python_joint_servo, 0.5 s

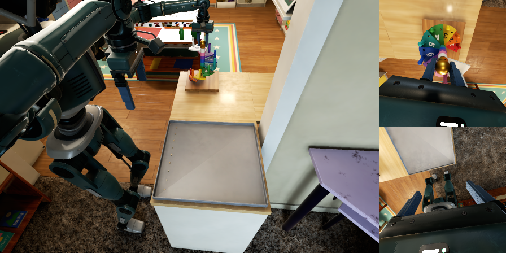R joints 130 38 -94 114 -53 96 -103, 331 -119 469, 0 0 -100, 0 -100 0, 110. L joints 81 69 -75 60 -96 93 -109, 471 582 261, 0 0 -100, -99 16 0, 32. Torso joints 454. Base. Camera 531 -547 801, -10 67 -74, 99 10 -4
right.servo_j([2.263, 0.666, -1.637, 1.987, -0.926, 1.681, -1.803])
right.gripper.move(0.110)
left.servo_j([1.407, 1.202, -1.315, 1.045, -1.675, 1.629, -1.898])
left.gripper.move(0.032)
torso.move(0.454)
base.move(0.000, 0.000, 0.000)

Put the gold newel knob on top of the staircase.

right.servo_j([2.262, 0.668, -1.637, 1.987, -0.927, 1.681, -1.804])
left.servo_j([1.403, 1.201, -1.309, 1.044, -1.675, 1.636, -2.864])
left.gripper.move(0.000)
